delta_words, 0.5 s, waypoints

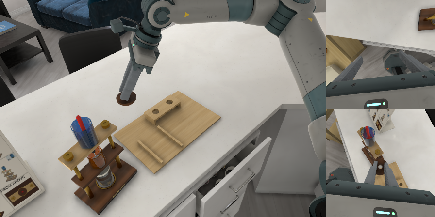R -146 471 559, -46 88 -10, -20 0 98, 24. L -373 553 85, 0 100 0, 54 0 84, 128. Base. Camera 829, -5 70 71, 100 7 0

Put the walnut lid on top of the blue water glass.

R left 119 up 47 near 94 ccw 2 close 4 L left 1 near 1 tipaway 0 B500500500
